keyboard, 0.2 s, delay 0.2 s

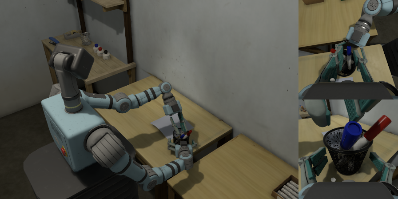R 140 1098 1147, -1 34 94, 100 0 1, 114. L 132 992 1126, 34 78 -52, -88 6 -48, 29. Camera 1139, -2 58 82, 100 3 0

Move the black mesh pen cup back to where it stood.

R> d1 r11 s45 L> a9 r15 w28 k2 q5 l1 z40
